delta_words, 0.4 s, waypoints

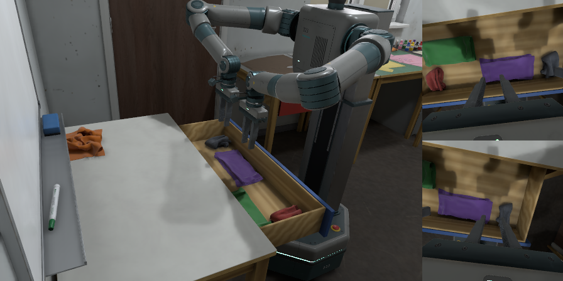R 90 646 1322, -3 100 -1, -44 0 90, 41. L 180 646 1133, -3 100 -1, -44 0 90, 41. Base. Camera 1469, 2 49 87, 100 -5 0

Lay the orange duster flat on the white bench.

R left 111 up 66 away 12 tipnear 6 tipleft 12 L left 119 up 67 away 21 tipnear 6 tipleft 12
